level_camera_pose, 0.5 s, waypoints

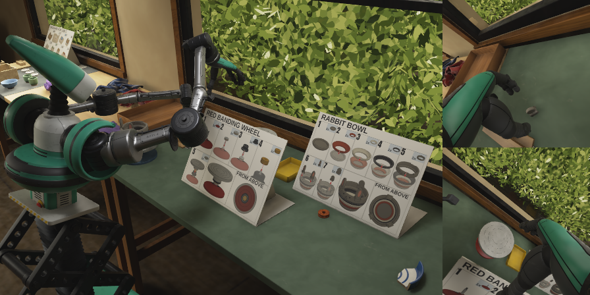R -23 561 1580, 1 100 1, 74 -1 67, 96, tips 15 -22 117, 21 117 119, 4 116 119, -13 117 115, -29 114 95. L -160 837 1879, -1 100 1, -10 1 -100, 63, tips 15 -8 125, 23 -85 126, 6 -88 125, -10 -40 66, -21 -39 59. Base. Camera 1713, -3 45 89, 100 6 0
R494640645501600501574499567096t500500500i500500500m500500500r500500500l500500500 L460709720499600501490501400063t500500500i500500500m500500500r500500500l500500500 B500500500

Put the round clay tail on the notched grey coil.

Rt499500499i501503497r500500501 L460709720499600501490501400028t500484500i500516500m500520500
